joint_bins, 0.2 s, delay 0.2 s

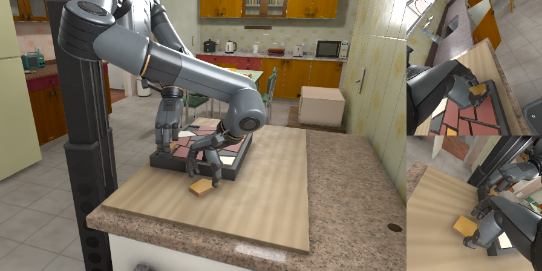R joints 17 72 -38 93 104 -91 -125, 373 -405 48, -1 1 -100, -76 66 2, 59, tips 17 9 123, 27 84 125, 6 85 125, -13 40 67. L joints 39 -6 -83 92 31 -66 13, 252 -285 79, 0 12 -99, -3 99 12, 26, tips 17 -24 123, 25 -63 124, 6 -70 124, -14 -42 56. Torso joints 922. Base. Camera 406 -1057 414, -5 93 -36, 100 6 2

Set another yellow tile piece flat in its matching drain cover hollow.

128 126 127 125 126 129 126 156 128 128 128 128 128 128 128 128 128 128 128 128 134 129 124 127 131 132 133 29 128 128 128 128 128 128 128 128 128 128 128 128 127 128 128 128
